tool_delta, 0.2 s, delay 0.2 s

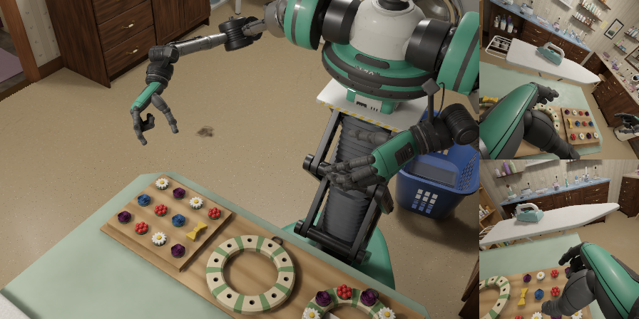R -201 789 924, 39 68 -62, -84 -2 -54, 49, tips 15 1 124, 15 87 125, 6 43 75, -10 40 66, -21 39 60. L 212 647 707, -74 44 51, 51 -12 85, 96, tips 15 12 123, 21 -106 124, 4 -106 125, -13 -107 122, -28 -104 102. Camera 1021, 1 69 73, 100 -1 0

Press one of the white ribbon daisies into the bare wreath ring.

R476479565484497517484t500516500i501484499m500500498r500500500l500500499 L500500500
